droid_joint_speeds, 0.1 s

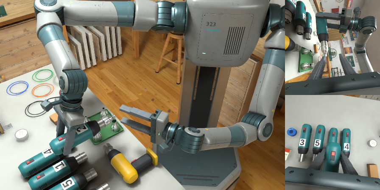R joints -46 103 36 114 -106 75 88, 525 -572 946, 21 -26 -94, -77 -64 0, 54. L joints 38 -9 -54 85 -80 55 28, 409 -370 991, -40 -92 0, 0 0 100, 54. Torso joints 695. Camera 1108 -246 1724, -74 -6 -67, -7 100 -1

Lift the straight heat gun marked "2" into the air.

[0.00, 0.00, 0.00, 0.00, 0.00, 0.00, 0.00, 0.65, -0.01, -0.08, 0.01, -0.19, 0.03, 0.02, -0.15, 0.58, 0.000]
